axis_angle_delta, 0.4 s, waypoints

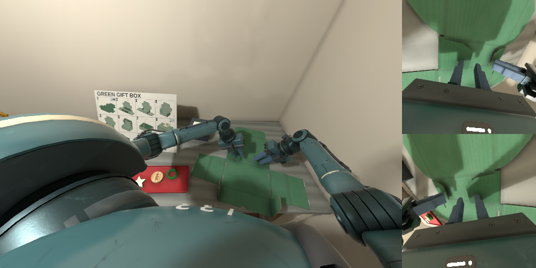R 562 33 815, -17 48 -86, 27 -81 -51, 26. L 530 129 814, 16 -49 -86, 28 -81 51, 26. Base. Head 36 45. Camera 95 48 1365, 57 41 -71, 59 -81 0

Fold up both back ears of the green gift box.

right position: 0.4 -2.2 4.0; rotation: -0.96 -0.29 0.00 7.1
left position: -1.2 1.6 4.0; rotation: 0.96 0.28 0.00 7.0
base: 0.0 0.0 0.0
head: -0.6 -0.2
